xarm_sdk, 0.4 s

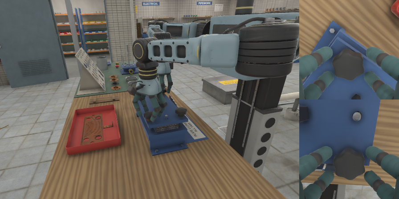R 355 -100 994, -1 0 -100, 8 -100 0, 41, tips 19 -28 131, 19 28 131, -19 28 131, -19 -29 131. L 474 116 994, 0 0 -100, 60 -80 0, 41, tips 19 29 131, 19 -28 131, -19 -29 131, -19 29 131. Base. Camera 600 641 1291, -22 -89 -41, -97 25 -3
right.set_servo_cartesian([354.5, -100.4, 994.1, 180.0, 0.4, 4.5])
right.set_gripper_position(308)
right.move_thumb(18.7, -28.4, 131.1)
right.move_index(18.6, 28.3, 130.8)
right.move_middle(-18.6, 28.3, 130.8)
right.move_ring(-18.6, -28.8, 131.3)
left.set_servo_cartesian([474.3, 115.5, 994.3, 180.0, 0.3, 36.8])
left.set_gripper_position(309)
left.move_thumb(18.8, 28.5, 131.1)
left.move_index(18.6, -28.3, 130.9)
left.move_middle(-18.6, -28.6, 131.1)
left.move_ring(-18.6, 28.7, 131.3)
base.move(0.0, 0.0, 0.0)

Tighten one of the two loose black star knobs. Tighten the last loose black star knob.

right.set_servo_cartesian([354.7, -100.3, 993.8, 180.1, 0.3, 70.0])
right.set_gripper_position(311)
right.move_thumb(18.4, -28.9, 130.4)
right.move_index(18.6, 28.7, 130.7)
right.move_middle(-18.6, 28.3, 130.9)
right.move_ring(-18.6, -29.3, 131.2)
left.set_servo_cartesian([473.8, 115.6, 994.5, 180.2, 0.2, 102.4])
left.set_gripper_position(310)
left.move_thumb(19.1, 28.5, 130.8)
left.move_index(18.6, -28.4, 130.4)
left.move_middle(-18.6, -29.0, 130.5)
left.move_ring(-18.6, 29.1, 130.9)
